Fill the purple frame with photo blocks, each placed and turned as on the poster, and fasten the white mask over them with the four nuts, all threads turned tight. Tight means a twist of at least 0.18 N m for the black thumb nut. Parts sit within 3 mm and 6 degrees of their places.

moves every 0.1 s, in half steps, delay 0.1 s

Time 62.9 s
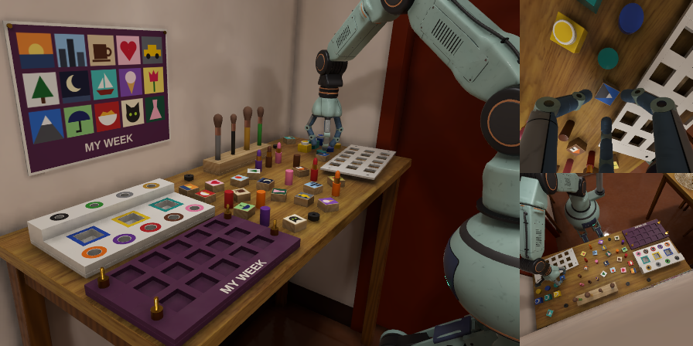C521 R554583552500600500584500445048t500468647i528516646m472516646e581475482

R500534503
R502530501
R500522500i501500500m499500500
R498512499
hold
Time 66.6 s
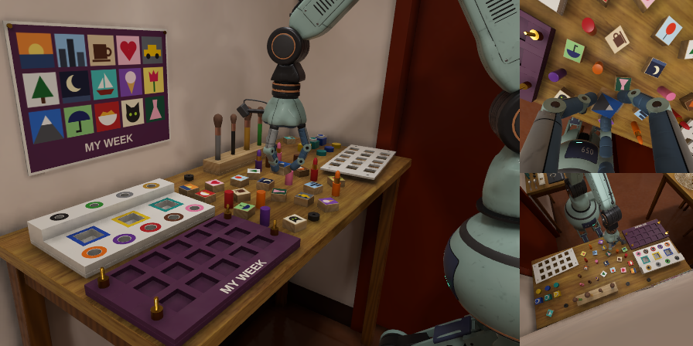C521 R514570454500600500552500586036t500476646i524513647m476513647e576450434

R449502383497438500500
R451502385497440500500
R451500385498442499500
R448500385498442499500
R448500385499442502500
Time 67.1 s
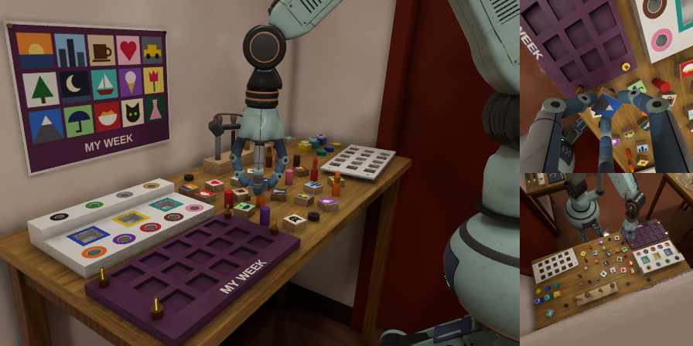C521 R502570422501600500496500600036t500476646i524513647m476513647e569453424

R450500386499444502500
R451500385497446500500
R451502385497448500500
R449504383499450502500
R451506385499452502500
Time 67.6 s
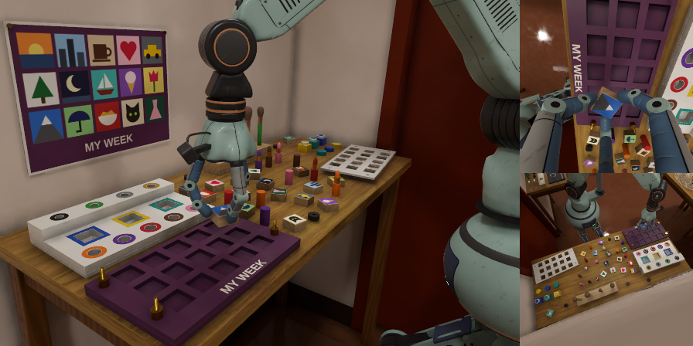C521 R488570390501600500445500584036t500476646i524513647m476513647e558461412

R453518391500456500500
R458536405500460500500
R471550432497472500500
R484556464497486500500
R495542489499496502500
